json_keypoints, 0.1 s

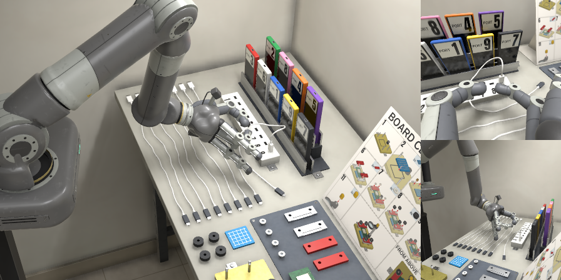R 587 298 87, 92 6 -38, 2 -99 -10, 15, tips 0 -20 158, 30 125 157, 0 18 160, -30 122 159. Base. Camera 361 -1024 1251, 7 74 -67, 100 -9 1
{"arm": {"points": [476.3, 290.6, 132.9, 586.5, 315.0, 88.7, 587.3, 280.3, 85.3], "thumb": [0.0, -20.3, 157.5], "index": [30.3, 124.8, 156.9], "middle": [0.0, 17.9, 159.8], "ring": [-30.3, 122.3, 159.1]}, "base": [0.0, 0.0, 0.000]}

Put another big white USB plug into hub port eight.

{"arm": {"points": [465.5, 324.5, 156.4, 570.4, 341.9, 98.1, 567.6, 307.6, 93.2], "thumb": [0.0, -20.0, 157.5], "index": [30.3, 124.8, 157.1], "middle": [0.0, 18.5, 159.9], "ring": [-30.3, 127.0, 154.2]}, "base": [-0.1, 0.0, 0.000]}
